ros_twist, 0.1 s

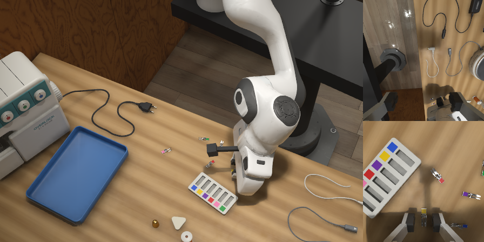R 665 95 23, 21 -31 -93, -81 -58 1, 26. L 520 399 230, 2 -2 -100, 100 6 2, 80. Camera 1202 385 1141, -43 -37 -83, -58 82 -6

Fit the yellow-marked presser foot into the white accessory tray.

right_twist: {linear: {x: 0.004, y: -0.002, z: -0.019}, angular: {x: 0.00, y: 0.00, z: 0.00}}
right_gripper: {position: 0.026}
left_twist: {linear: {x: 0.000, y: 0.000, z: 0.000}, angular: {x: 0.00, y: 0.00, z: 0.00}}
left_gripper: {position: 0.080}
